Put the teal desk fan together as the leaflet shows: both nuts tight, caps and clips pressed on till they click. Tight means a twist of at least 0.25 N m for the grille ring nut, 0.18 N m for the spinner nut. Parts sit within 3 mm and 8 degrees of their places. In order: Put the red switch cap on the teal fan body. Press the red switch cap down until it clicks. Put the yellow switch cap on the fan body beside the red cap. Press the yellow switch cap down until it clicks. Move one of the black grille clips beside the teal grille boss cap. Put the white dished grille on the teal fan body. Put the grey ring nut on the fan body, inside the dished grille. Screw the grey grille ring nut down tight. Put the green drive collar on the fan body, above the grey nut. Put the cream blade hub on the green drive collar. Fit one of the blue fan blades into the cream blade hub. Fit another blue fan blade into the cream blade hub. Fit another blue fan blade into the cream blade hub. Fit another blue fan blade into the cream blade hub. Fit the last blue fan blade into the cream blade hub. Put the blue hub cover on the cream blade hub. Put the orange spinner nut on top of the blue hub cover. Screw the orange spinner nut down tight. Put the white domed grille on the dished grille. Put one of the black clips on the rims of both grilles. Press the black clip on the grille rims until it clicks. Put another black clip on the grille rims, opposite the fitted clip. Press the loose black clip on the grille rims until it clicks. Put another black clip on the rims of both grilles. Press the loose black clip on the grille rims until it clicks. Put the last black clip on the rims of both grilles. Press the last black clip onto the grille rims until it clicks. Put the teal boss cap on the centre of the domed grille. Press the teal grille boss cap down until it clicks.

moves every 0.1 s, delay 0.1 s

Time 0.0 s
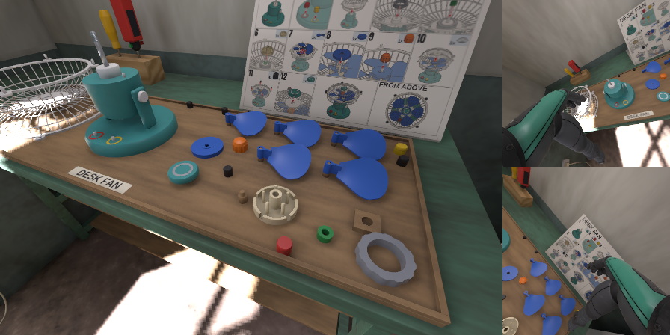C540 R529490327499600499507501600096t515488623i521606624m504606625r487607622l472604602e583489260 L410478305500600500493500400096t515512623i521394624m504394625r487393622l472396602e386502243 E505517

hold
R500498499 L500498499
R500493498e499496499 L500494498e500495499
R500488497501500500500e499491498 L500489497501500500500e500491498
R500483497e499485496 L500484497e499486497
R500481497e499481495 L500481497e499482497
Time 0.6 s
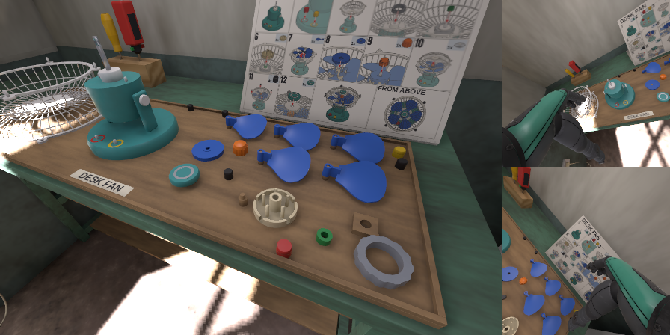C539 R529490328499600500507500600096t515488623i521606624m504606625r487607622l472604602e583489261 L410478306500600501493501400096t515512623i521394624m504394625r487393622l472396602e387501244 E505517

R500477498e498476493 L500477498e500477497
R499475499e496474493 L499475498e501476498
R500472499e494473493 L499472499e503474500
R500472500501500500500e494473493 L500471500501500500500e503473499
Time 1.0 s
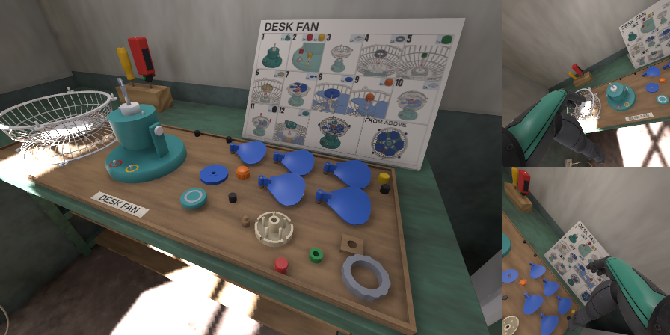C535 R529493334499600500507500600096t515488623i521606624m504606625r487607622l472604602e581492265 L410482312500600501493501400096t515512623i521394624m504394625r487393622l472396602e388505250 E505517

R500476500e496475493 L501475500e502476497
R500479500e496477494 L500478499e501478497
R500480500e497477494 L500480499e501479497
R500479500e497477494 L500479500e501478497
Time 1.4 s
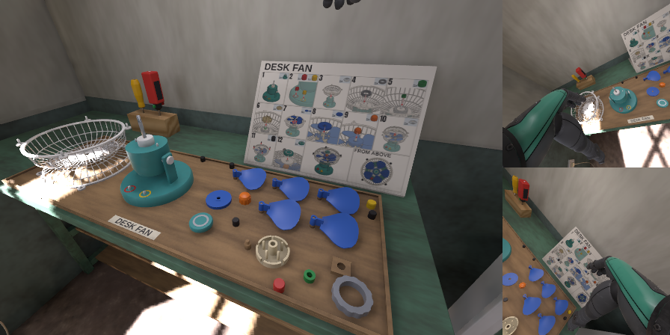C532 R530496340499600501507499600096t515488623i521606624m504606625r487607622l472604602e580495268 L411484318500600502493502400096t515512623i521394624m504394625r487393622l472396602e389508256 E505517

R500479500e497477494 L500480500e500478496
R500478499e496476494 L500478500e501477496
R500479500e496477494 L500479500e501477496
R500479500e496477494 L500479500e502478497
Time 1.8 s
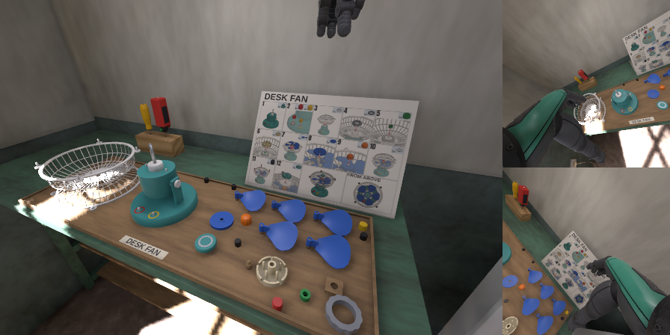C529 R531499346499600501508499600096t515488623i521606624m504606625r487607622l472604602e579497272 L412487325500600502492502400096t515512623i521394624m504394625r487393622l472396602e390510260 E505517

R500481501e496478495 L500480500e502479497
R500480500e496479495 L500480500e502479498
R500480500e496479496 L500480500e502479498
R500480500500500500500e496478495 L500480500e502478498
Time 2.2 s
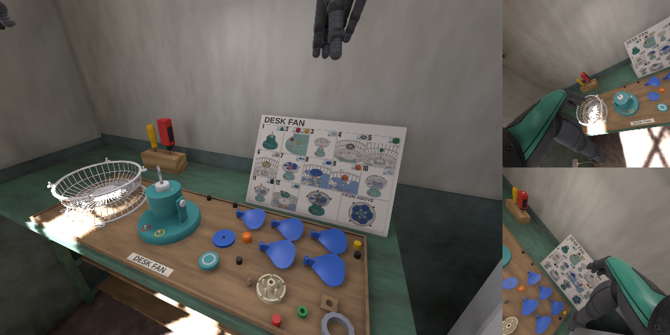C526 R531501351499600501508499600096t515488623i521606624m504606625r487607622l472604602e578499275 L412490330500600501492501400096t515512623i521394624m504394625r487393622l472396602e391512265 E505517

R500480500e496478495 L500479500e502478498
R500479500e495478495 L500478500e503478499
R500478500e495478496 L500478501e503478499
R500481501e496479496 L500480501e502479498
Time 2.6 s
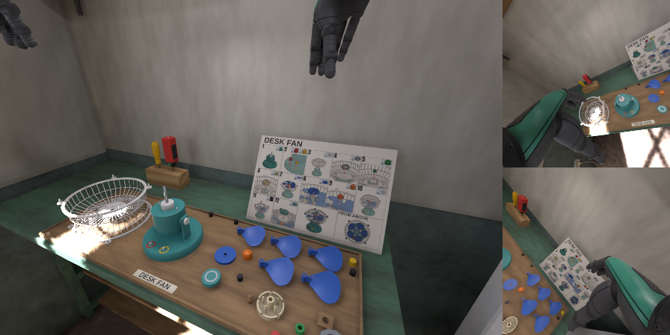C524 R531503356499600501507500600096t515488623i521606624m504606625r487607622l472604602e576500277 L412492335500600501492501400096t515512623i521394624m504394625r487393622l472396602e393514269 E505517

R501479501e495478496 L501480501e503479499
R501481500e495480496 L500480500e503480499
R500482500500500500500e496482497 L500482500e503482500
R500484500e497482498 L500484500e502483499
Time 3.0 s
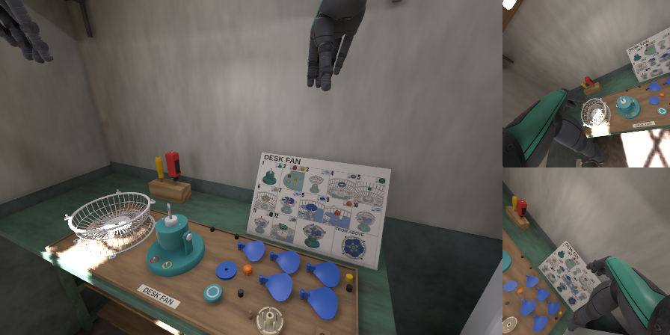C522 R532505360499600500508500600096t515488623i521606624m504606625r487607622l472604602e575501280 L413493339500600501492501400096t515512623i521394624m504394625r487393622l472396602e394515272 E505517

R500481501e496481497 L501482501499500500500e503481500
R500481501e496480497 L500481501e503480500
R500480500500500500500e495479497 L500479501e503479500
R500481500e496480497 L500480500e502481500
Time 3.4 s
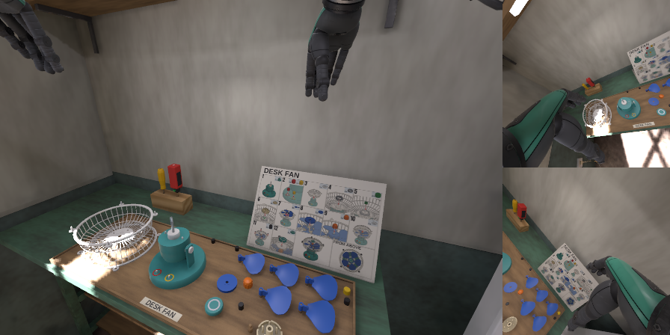C520 R532506364499600500508500600096t515488623i521606624m504606625r487607622l472604602e573502282 L413495343500600500492500400096t515512623i521394624m504394625r487393622l472396602e396516276 E505517

R500482500e497481498 L500481500e502483501
R500481501e497480498 L500481501e502482501
R500480501e496479498 L500480501e503481501
R500482501499500500500e497480498 L500482501e503483502
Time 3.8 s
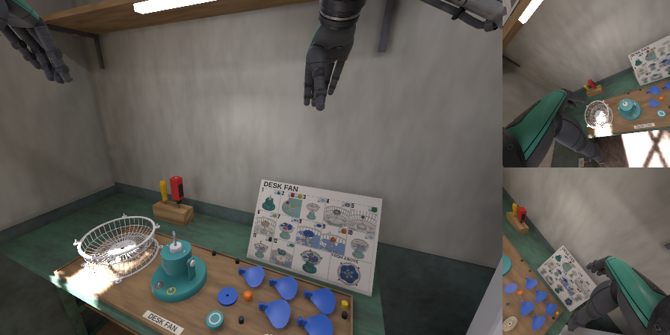C519 R532508367499600500508500600096t515488623i521606624m504606625r487607622l472604602e572503284 L413496346500600500492500400096t515512623i521394624m504394625r487393622l472396602e397518279 E505517

R501486500e501481499 L500485500e500486501
R501489501e503485499 L500489500e500490502
R501494501 L500494500
hold
